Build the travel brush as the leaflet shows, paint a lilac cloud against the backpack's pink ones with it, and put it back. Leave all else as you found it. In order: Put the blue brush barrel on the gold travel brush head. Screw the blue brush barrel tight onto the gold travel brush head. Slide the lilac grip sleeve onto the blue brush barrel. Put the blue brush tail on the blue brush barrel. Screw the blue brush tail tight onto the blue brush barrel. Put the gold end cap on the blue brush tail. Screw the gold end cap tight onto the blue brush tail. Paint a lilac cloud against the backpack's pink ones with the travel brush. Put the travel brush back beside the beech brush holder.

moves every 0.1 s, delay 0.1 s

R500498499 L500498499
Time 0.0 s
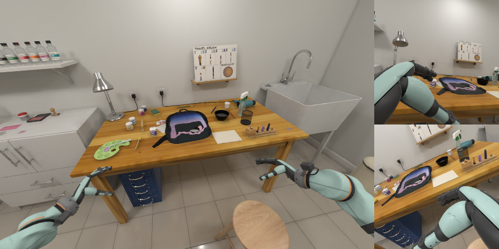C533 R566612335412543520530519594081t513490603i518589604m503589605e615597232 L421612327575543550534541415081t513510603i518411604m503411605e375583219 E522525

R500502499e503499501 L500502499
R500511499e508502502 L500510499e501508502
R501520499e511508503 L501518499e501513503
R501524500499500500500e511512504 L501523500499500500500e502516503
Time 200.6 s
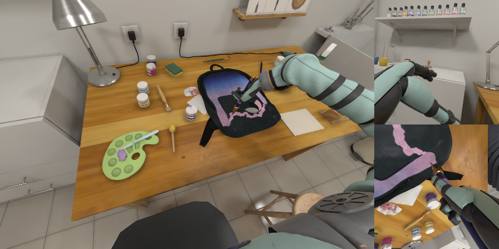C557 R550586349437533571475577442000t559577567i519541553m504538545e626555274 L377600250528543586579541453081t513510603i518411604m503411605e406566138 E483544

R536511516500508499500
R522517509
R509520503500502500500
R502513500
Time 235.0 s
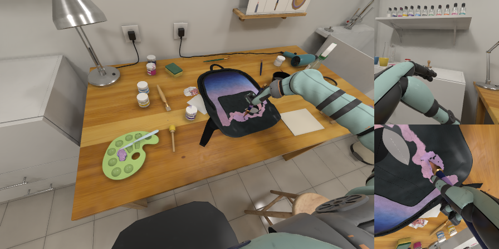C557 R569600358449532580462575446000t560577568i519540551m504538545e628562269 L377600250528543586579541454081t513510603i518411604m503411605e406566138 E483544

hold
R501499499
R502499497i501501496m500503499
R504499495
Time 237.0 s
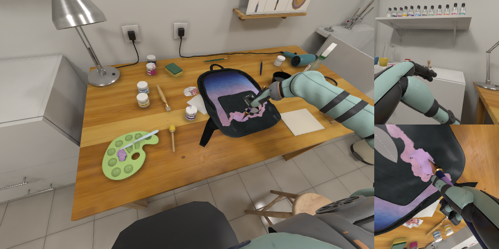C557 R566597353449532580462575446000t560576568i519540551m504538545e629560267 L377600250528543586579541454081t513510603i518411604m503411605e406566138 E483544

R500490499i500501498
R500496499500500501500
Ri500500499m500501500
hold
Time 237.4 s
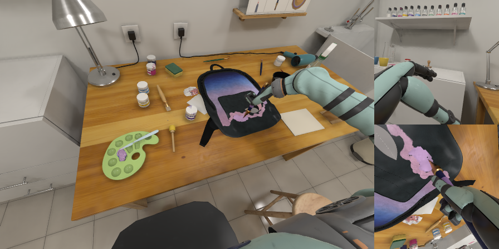C557 R566594353449532580462575446000t560576568i519540551m504538545e630558267 L377600250528543586579541454081t513510603i518411604m503411605e406566138 E483544

R500498499
hold
R503495500500501500500i500501497m500502498
R512488503500502500500e502489498
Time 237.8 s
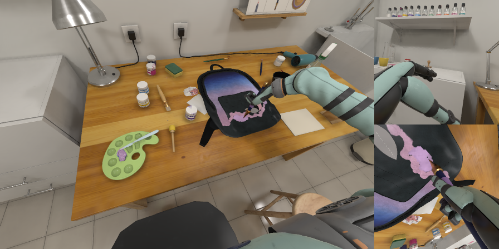C557 R566594353449532580461575446000t560576568i519540552m504538546e630558267 L377600250528543586579541453081t513510603i518411604m503411605e406566138 E483544

R521480507500504500500
R529472510500506499500
R533468512500507499500
R534467512500507500500i500501499m500501499
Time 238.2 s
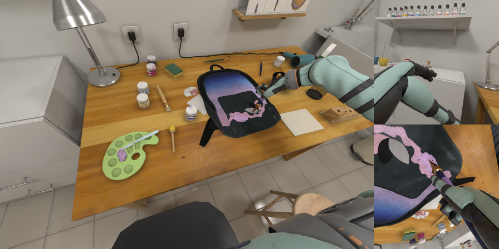C557 R575587357454532583459575448000t560576568i519540551m504538545e631553266 L377600250528543586579541454081t513510603i518411604m503411605e406566138 E483544

R532469511501507500500i500501498
R524476508501506500500e500495501
R515484505e499503502
R507491502500502500500i500501496m501503499
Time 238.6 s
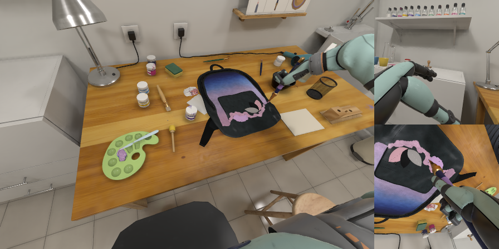C557 R589574362463532587454575453000t560576568i519540551m504538545e631548265 L377600250528543586579541453081t513510603i518411604m503411605e406566138 E483544

Ri500501497m501502499
hold
hold
hold
B500499500
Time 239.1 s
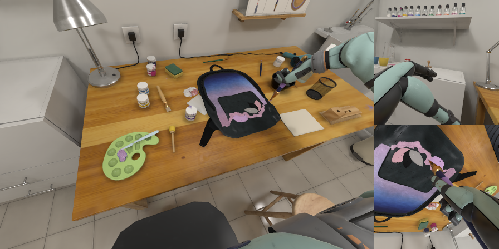C557 R590573363464532588453575453000t560576568i519540551m504538545e631549265 L377600250528543586579541454081t513510603i518411604m503411605e406566139 E483544

B500497499
B500496498
B501495498
B501493498
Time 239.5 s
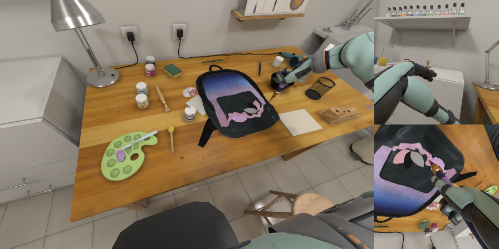C557 R590573363464532588453575453000t560576568i519540551m504538545e631549265 L377600250528543586579541454081t513510603i518411604m503411605e406566138 E483544

R500499500 B501492498
B501492497
B501491497
B501490497
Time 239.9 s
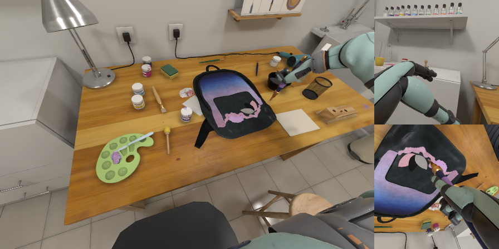C557 R590573363464532588453575453000t560576568i519540551m504538545e630549265 L377600250528543586579541453081t513510603i518411604m503411605e406566138 E483544

B501490496
B501490496
B501490497
B501491497
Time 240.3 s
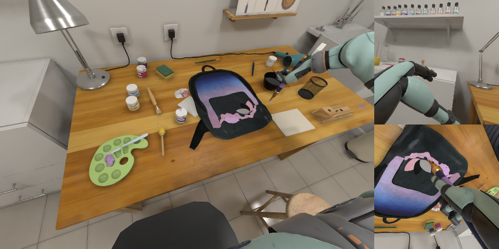C557 R590573363464532588453575453000t560576568i519540551m504538545e630549265 L377600250528543586579541454081t513510603i518411604m503411605e406566138 E483544

B500491497
B500492497
B501493498
B501494498
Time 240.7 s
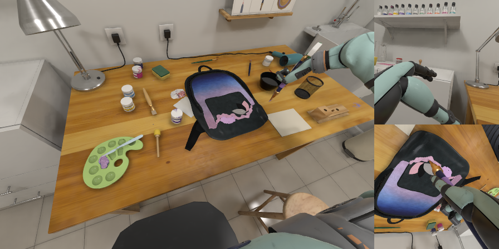C557 R590573363464532588453575453000t560576568i519540551m504538545e630549265 L377600250528543586579541454081t513510603i518411604m503411605e406566138 E483544

B500496498
B500497499
hold
hold
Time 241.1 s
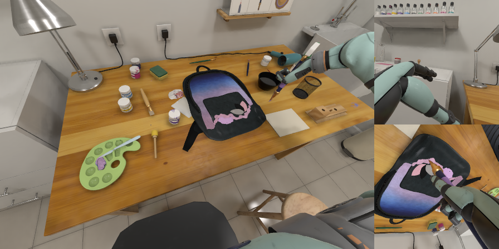C557 R590573363464532588453575453000t560576568i519540551m504538545e631549265 L377600250528543586579541454081t513510603i518411604m503411605e406566138 E483544

B500499499
B501497499
B501495499
B500494498
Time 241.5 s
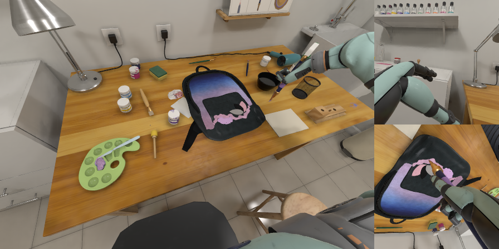C557 R590573363464532588453575453000t560576568i519540551m504538545e631549266 L377600250528543586579541454081t513510603i518411604m503411605e406566139 E483544

B500493497
B501492497
B501491497
B501491497
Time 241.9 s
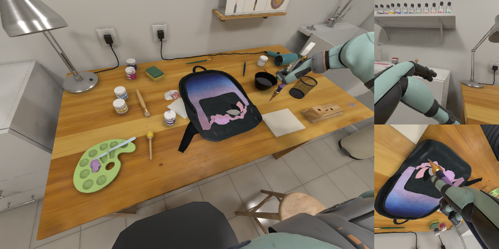C557 R590573363464532588453575453000t560576568i519540551m504538545e630549266 L377600250528543586579541454081t513510603i518411604m503411605e406566138 E483544

B501491497
B501490497
B501490496
B501490496
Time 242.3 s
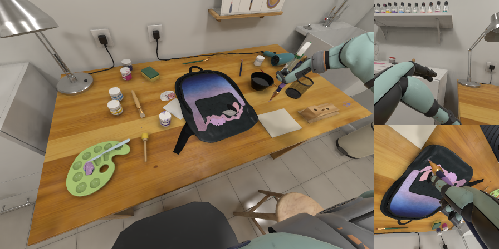C557 R590573363464532588453575453000t560576568i519540551m504538545e630549265 L377600250528543586579541454081t513510603i518411604m503411605e406566138 E483544

B501490497
B501491497
B501493497
B501494498
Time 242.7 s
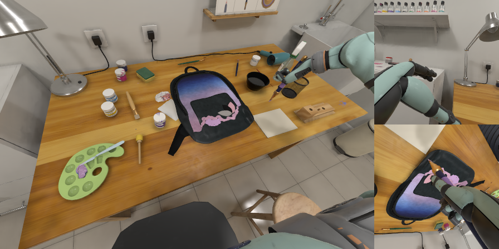C557 R590573363464532588453575453000t560576568i519540551m504538545e631549265 L377600250528543586579541454081t513510603i518411604m503411605e406566138 E483544

B500494498
B500495499
hold
B500499499
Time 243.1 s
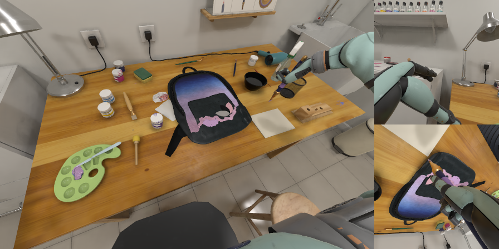C557 R590573363464532588453575453000t560576568i519540551m504538545e630549265 L377600250528543586579541454081t513510603i518411604m503411605e406566138 E483544

B501493497
B502480493
B503466489
B504457486
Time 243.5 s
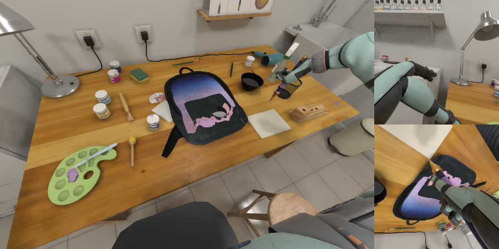C557 R591572363464532588454575454000t560576568i519540551m504538545e631549266 L378601251529543586579540454081t513510603i518411604m503411605e407566138 E483544

B504455485
B503462486
B502475491
hold
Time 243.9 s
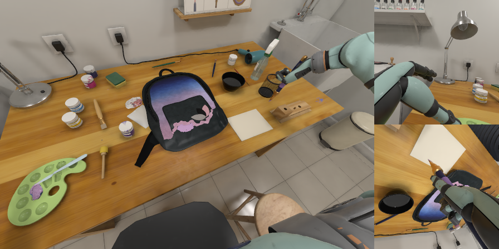C557 R590574362463532587452574453000t560576568i519540551m504538545e628549264 L376599250528544586578541453081t513510603i518411604m503411605e404566137 E483544

hold
hold
hold
hold
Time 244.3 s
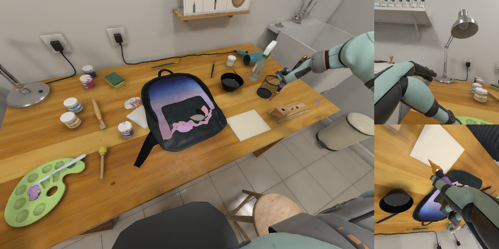C557 R590572363464532588453575453000t560576568i519540551m504538545e632549266 L377601250529543586579540454081t513510603i518411604m503411605e407566139 E483544

hold
hold
hold
hold
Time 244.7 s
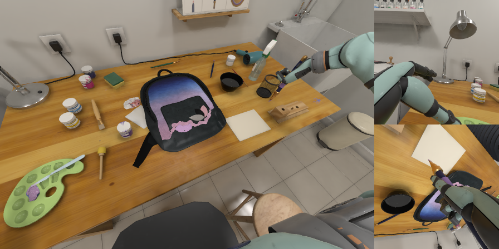C557 R590573363464532588453575453000t560576568i519540551m504538545e630549265 L377600250528543586579541454081t513510603i518411604m503411605e406566138 E483544

hold
hold
E496499
E477494
